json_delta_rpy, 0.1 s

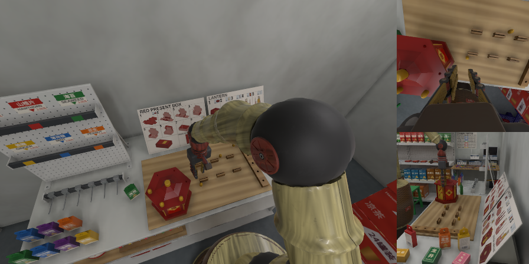R 454 137 207, -1 1 -100, 37 -93 -1, 29. Camera 54 184 945, 66 -7 -75, -11 -99 0

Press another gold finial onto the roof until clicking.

{"arm": {"position": {"x": 5.0, "y": -3.8, "z": -23.9}, "rotation": {"roll": -0.2, "pitch": -0.3, "yaw": -2.0}}}
